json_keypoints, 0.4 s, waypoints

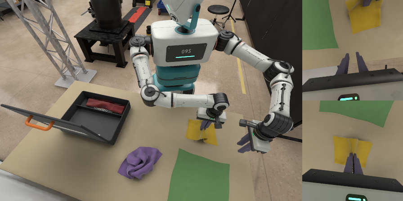R 425 88 55, -1 0 -100, -34 -94 0, 3. L 562 232 82, 0 0 -100, -93 37 -1, 28. Base. Camera 746 -230 780, -61 4 -79, 10 99 -2
{"right": {"points": [426.3, 87.9, 175.0, 429.4, 99.0, 55.0, 421.5, 77.2, 55.0]}, "left": {"points": [561.4, 232.5, 202.1, 539.5, 240.8, 81.9, 584.2, 223.0, 82.2]}, "base": [0.0, 0.0, 0.000]}

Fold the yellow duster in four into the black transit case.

{"right": {"points": [427.2, 88.4, 187.4, 429.8, 97.8, 67.4, 422.9, 79.0, 67.4]}}
